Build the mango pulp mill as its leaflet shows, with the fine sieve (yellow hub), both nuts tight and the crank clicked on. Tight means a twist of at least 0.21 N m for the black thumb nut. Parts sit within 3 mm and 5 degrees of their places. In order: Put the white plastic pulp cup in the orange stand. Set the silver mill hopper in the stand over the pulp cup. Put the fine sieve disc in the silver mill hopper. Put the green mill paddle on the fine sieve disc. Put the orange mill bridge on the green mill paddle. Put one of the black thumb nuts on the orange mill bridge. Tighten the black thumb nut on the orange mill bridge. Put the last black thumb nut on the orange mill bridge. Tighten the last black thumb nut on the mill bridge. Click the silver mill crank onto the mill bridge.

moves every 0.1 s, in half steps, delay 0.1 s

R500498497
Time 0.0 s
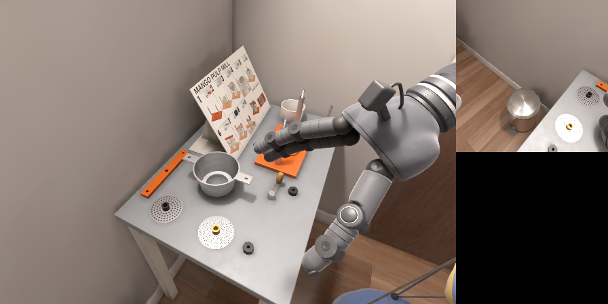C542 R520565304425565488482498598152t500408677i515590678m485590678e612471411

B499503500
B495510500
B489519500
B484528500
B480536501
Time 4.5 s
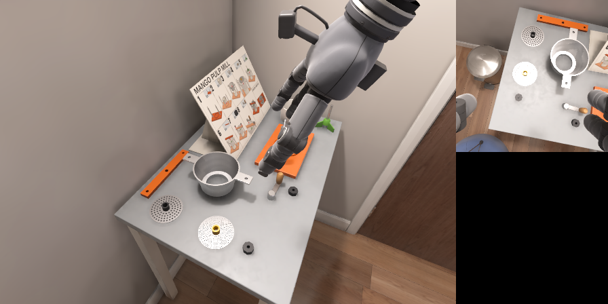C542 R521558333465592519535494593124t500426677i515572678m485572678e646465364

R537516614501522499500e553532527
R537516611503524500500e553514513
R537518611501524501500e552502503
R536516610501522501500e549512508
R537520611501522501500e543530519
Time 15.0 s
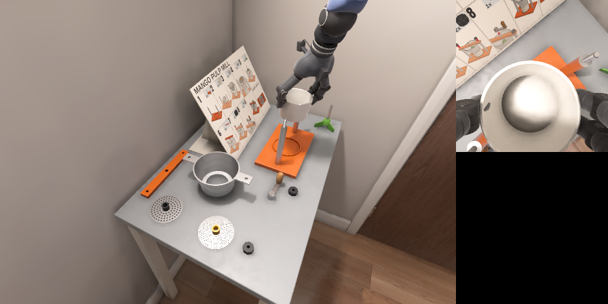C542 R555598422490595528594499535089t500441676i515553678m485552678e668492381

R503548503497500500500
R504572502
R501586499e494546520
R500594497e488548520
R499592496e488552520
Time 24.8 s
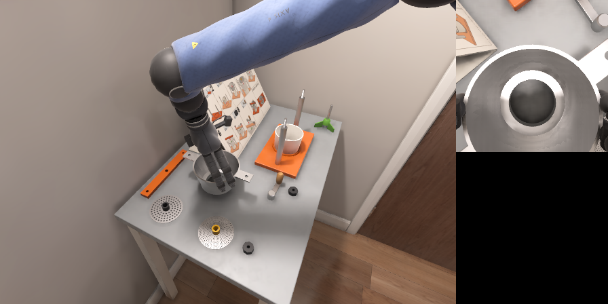C542 R491630380522597509537500407133t500420677i515576678m485575678e574504354

R525418520505478520500e583424523
R533418526508470528500e623422543
R537418531511466534500e647434553
R540418536515460536500e656446550
R543420542519454534500e663456544
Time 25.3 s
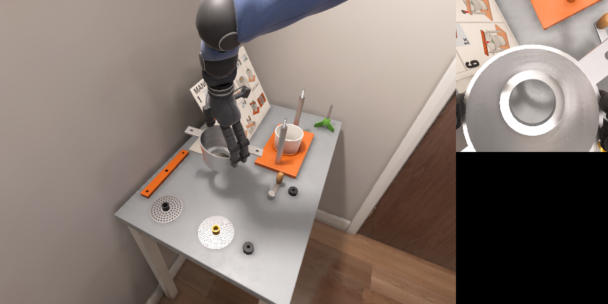C542 R498608388495598520558519421133t500420677i515576678m485575678e610481364

R548416548522448523500e649470535
R555414558525442509500e634494536
R559416568524440494500e608498527
R566426575523442484500e579482505
R572438575518444475500e553468486
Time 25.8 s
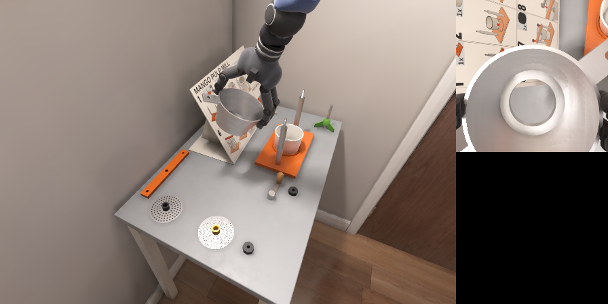C542 R511588403473592529584538461133t500420677i515576678m485576678e639476370

R580450576514444468500e532468481
R587478571509446463500e523502503
R592510567502450462500e522550537
R591548552499456467500e528576553
R580574532496462476500e531572547
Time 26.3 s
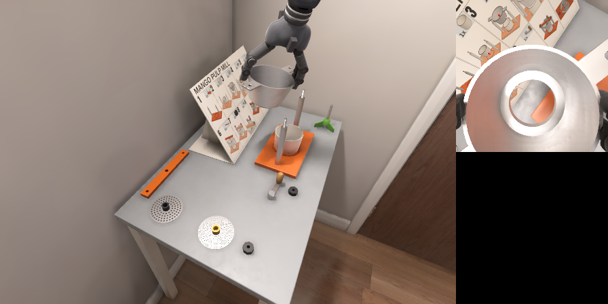C542 R534580423485595526598512514133t500420677i515576678m485576678e651474371

R558574508498472486500e530568540
R533556497502486493500e522556532
R513534493503494497500e509536519
R503516494e497518508
R500504497e496510504
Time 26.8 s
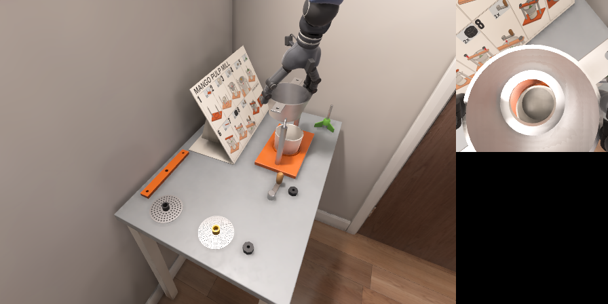C542 R548598427491597523593500536133t500420677i515576678m485576678e658489380

Re496508504
R500498497
hold
hold
hold
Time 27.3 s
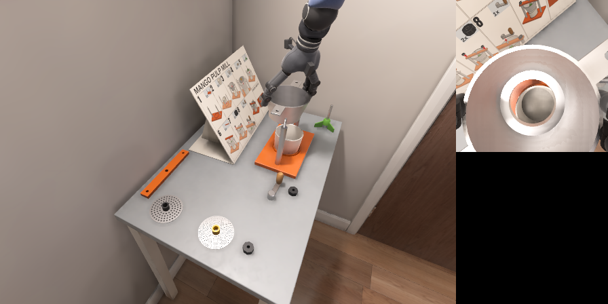C542 R548599427491597523593500536133t500420677i515576678m485576678e658489380

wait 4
R519494485499500501500
R536496474
R536500477
R520504484
R506506492
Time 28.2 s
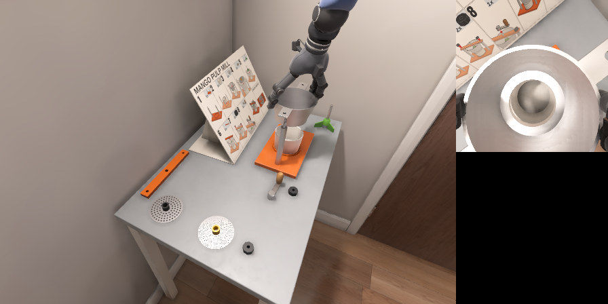C542 R553600424490597522593501536133t500420677i515576678m485576678e665490380

R499508496499500499500
R500506497
R500504497
R500500497
hold
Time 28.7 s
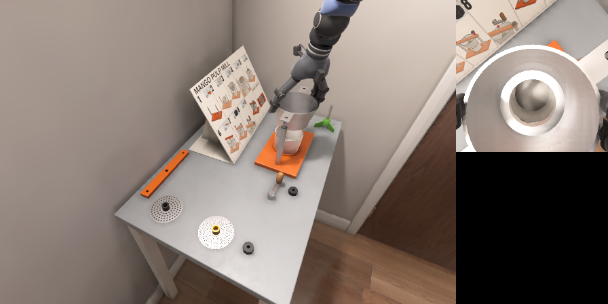C542 R554603423491597521593501536133t500420677i515576678m485576678e665491381

hold
R500516497e497510506
R500534497e496520510
R500532497e496522510
R500516497e498514507
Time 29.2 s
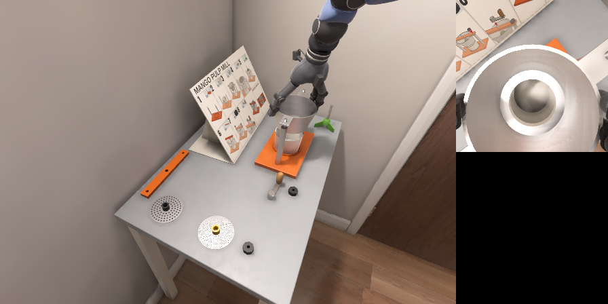C542 R554607423491597521593501536133t500420677i515576678m485576678e665493382

R500502494e501508504
R500496494e500506503
Re500506503
hold
R500498497t500508502i500493502m500493502
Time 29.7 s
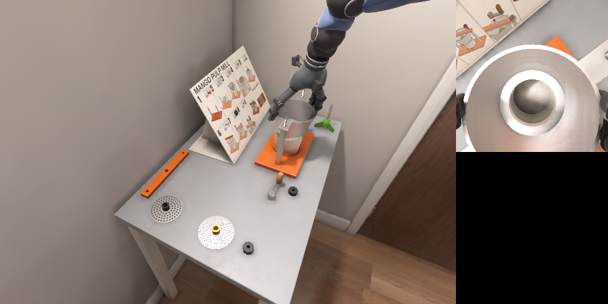C542 R554610423491597521593501536133t500420677i515576678m485576678e664494382

Rt500503501i500497501m500498501
Rt500499500i500501500m500501500
Rt500498500i500502500m500502500
Rt500497500i500503500m500503500
Rt500496500i500504500m500504500
Rt500493500i500508500m500508500
Rt500496500m500507500
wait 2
R499492499
R500468497
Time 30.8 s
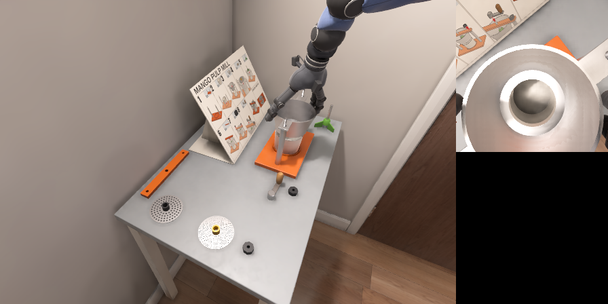C542 R554610423491597521593501536152t500411677i515587678m485587678e664494383

R500442497
R500432497
R500440497e502476487
R499464499
hold
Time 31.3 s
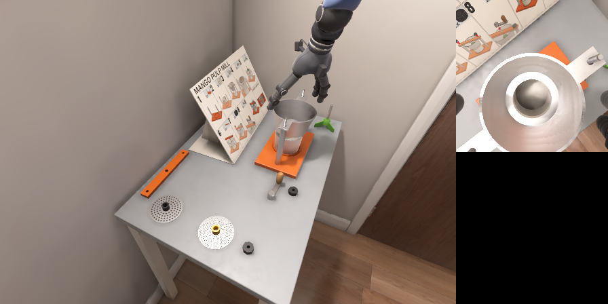C542 R554598423490597522593501536152t500411677i515587678m485587678e666489380

hold
R500498497
R499492493t500504500i500495500m500496500
R485472481501500501500t500512500i500488500m500488500
R470452465t500511500i500488500m500488500
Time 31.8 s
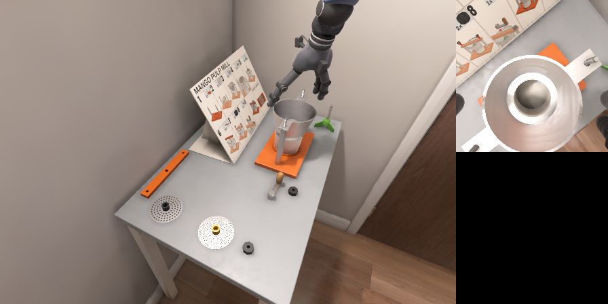C542 R554596423491597521593501536147t500414677i515583678m485584678e665487379

R455444447503500506500t500509500i500488500m500489500
R445448428505498509500t500506500i500488500m500489500e485476487
R443466417505498511500t500505500i500488500m500489500e486484491
R440482411507498516500t500506499i500488500m500489500e487494495
R441500409507498519500t500507499i500488500m500489500e489504503
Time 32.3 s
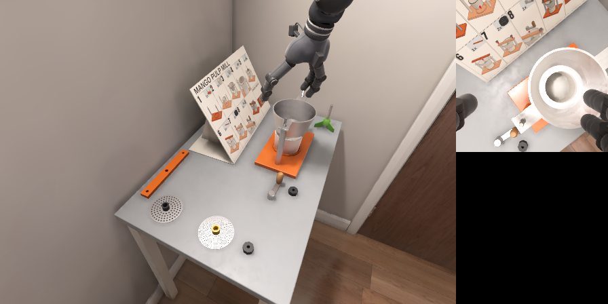C542 R540584406483595526593507537114t500428677i515563678m485565678e661481375

R443510408505498517500t500508500i500495500m500489500e484510507
R443520408502498514500t500509500i500495500m500495500e472514508
R444528409500498511500t500509500i500496500m500495500e460516508
R444534412497496508500t500509500e452516507
R447538415494496506500t500499500e445518506
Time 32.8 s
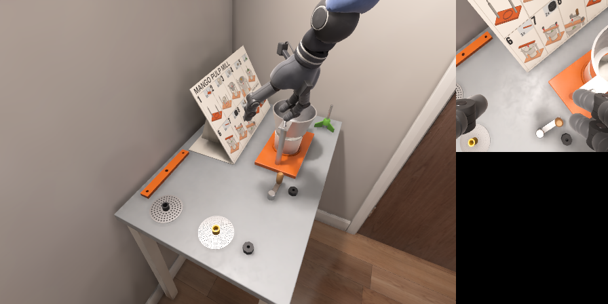C542 R524590382471591529591517538090t500441677i515553678m485553678e650482376

R448544417493498504500t500502500i500494500m500494500e439522506
R448548417494498503500t500503500i500499500m500499500e433524503
R448550420492498497500t500505500m500501500e422526500
R448552422486498488500i500502500e412528495
R447556427482498484500e401530489
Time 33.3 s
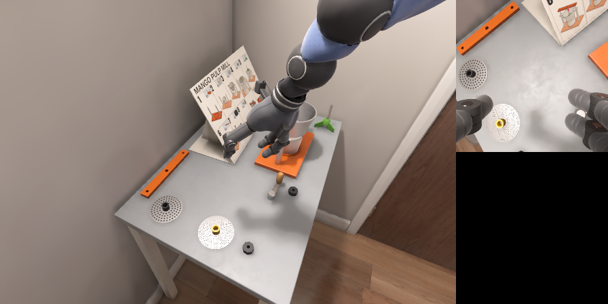C542 R509603360470593522590520539083t500446677i515551678m485551678e628487374

R447560429479498478500
R448564434479498475500
R448568439481498474500
R448572448484498477500
R452574458488500484500
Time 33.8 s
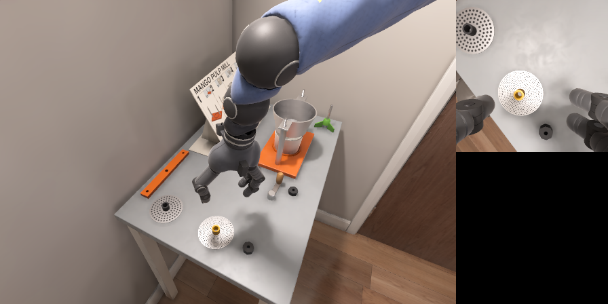C542 R495621342491600504592507537083t500446677i515551678m485552678e598498368

R468566475493500490500
R485550490
R496524496
R500506497
hold
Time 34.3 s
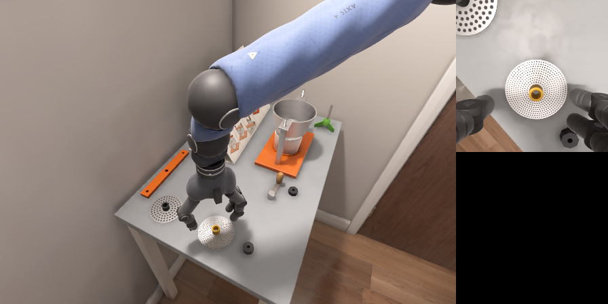C542 R489635338498600499593502537083t500446677i515551678m485552678e589506366

hold
hold
hold
R500498500
Re500500500
hold
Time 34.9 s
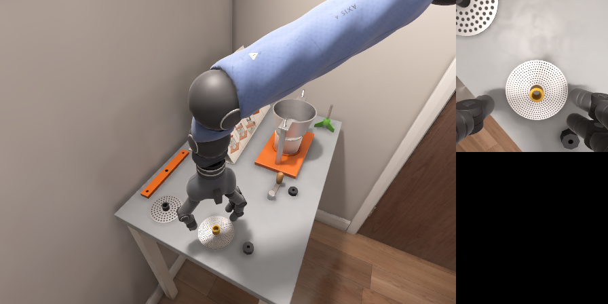C542 R489635338497600499593503537083t500446677i515551678m485552678e589506366

R500498497
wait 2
R500498497t500508500i500492500m500492500
R500500497t500512500i500488500m500488500
R500502497t500512500i500488500m500488500
R501502499t500512500i500488500m500488500
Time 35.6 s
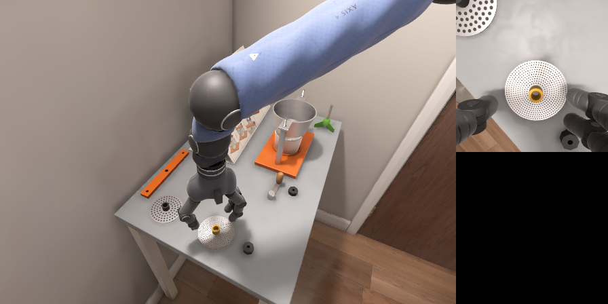C542 R490635338498600499593503537070t500453677i515545678m485545678e589506366

R501502499t500512500i500488500m500488500
R500502497t500512500i500488500m500488500
R500502497t500504499i500497499m500497499
R500502497t500503500i500497500m500497500
R500502497t500503499i500498499m500497499
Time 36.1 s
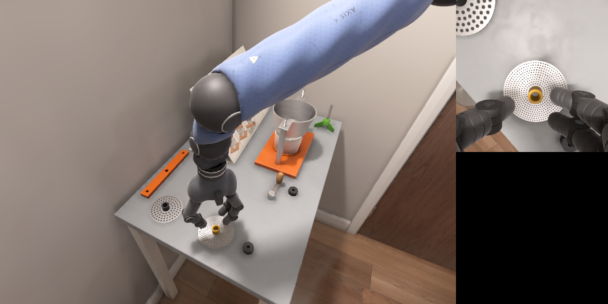C542 R490637338498600499593503537038t500469676i515529678m485530678e589507367

R500502497t500508498i500494499m500493499
R501502499t500501500i500499500m500499500
R501502499t500504499i500497499m500497499
R500502497t500497501i500501501m500501501
R500502497t500498501
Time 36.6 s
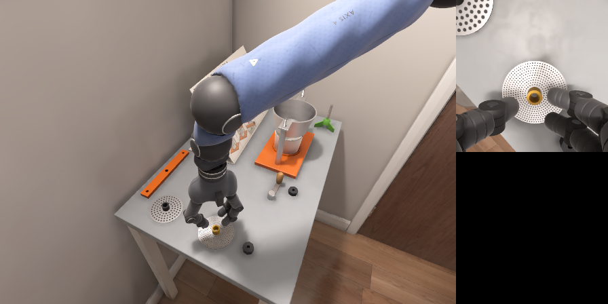C542 R490638338498600499593503537029t500474676i515526677m485526677e589508367

R500502497
hold
R503502497
R503506497
R501520499
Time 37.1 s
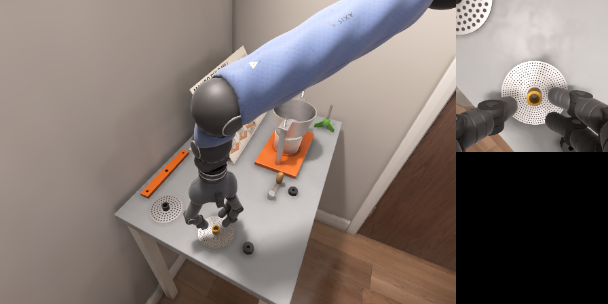C542 R490639338498600499593503537032t500472677i515527678m485526678e589508367

R501534499
R500536497
R500526497
R501512499
R501502499
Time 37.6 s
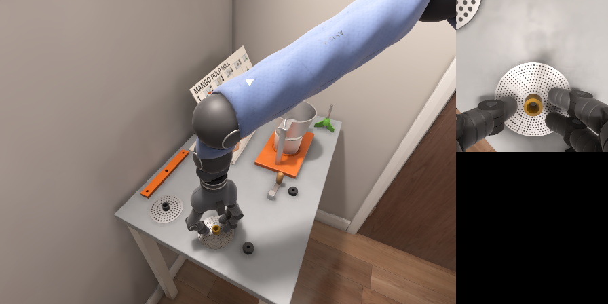C542 R490647338498600499593502537032t500472677i515527678m485526678e587514368

R500498497
hold
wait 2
Rt500505500i500495500m500495500
hold
Rt500505500i500495500m500494500
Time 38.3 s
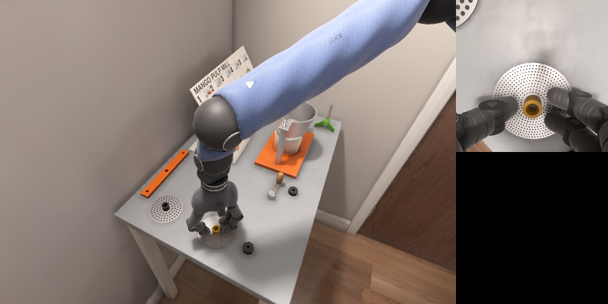C542 R491647338498600499593503537025t500476677i515524678m485523678e587514368

Rt500505500i500495500m500494500
Rt500505500i500495500m500495500
Rt500505500i500495500m500494500
Rt500505500i500495500m500494500
Rt500499500i500495500m500499500
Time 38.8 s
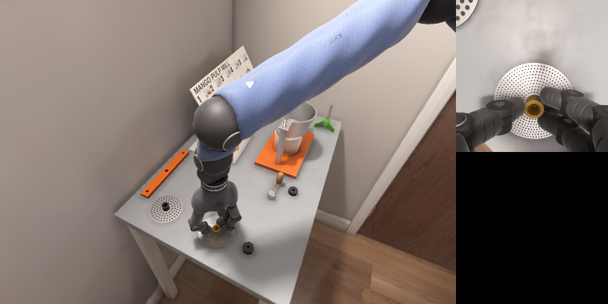C542 R491647338498600499593503537013t500481677i515517678m485517679e587514368

Ri500495500m500500499
Rt500503499i500499500m500496499
Rt500508498i500499499m500494498
Ri500499499
Rt500505499m500496499
Rt500505498i500497498m500495498
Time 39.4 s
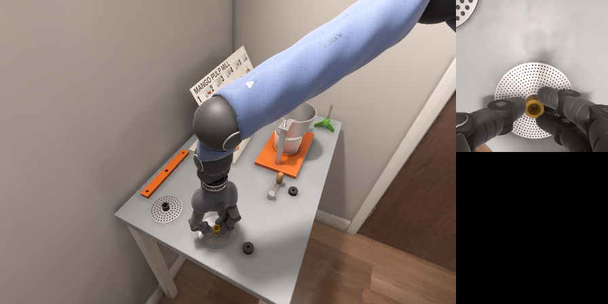C542 R491647338498600499593503537011t500482677i515515678m485516679e587514368

Rt500506498i500496498m500494498
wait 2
R500476497
R501450499e511472497
R506426503501500504500t500507498e527452499
R511410512505498509500t500507497
